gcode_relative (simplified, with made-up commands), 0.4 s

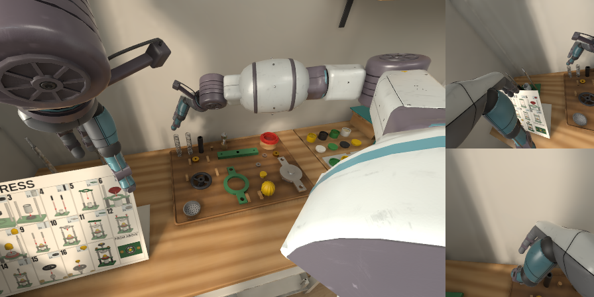R 722 -463 206, 42 39 -82, 68 -73 0, 24, tips 21 27 153, 22 89 155, 9 54 93. L 499 -132 385, 0 0 -100, -100 1 0, 119, tips 22 14 152, 30 -130 154, 6 -130 154. Base. Head -52 42. Camera 181 -66 638, 46 -59 -66, -79 -62 0

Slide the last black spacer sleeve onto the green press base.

T1 G91 G1 X-37.4 Y-68.1 Z-46.4 A0.1 B-0.2 C-2.5 S24.2
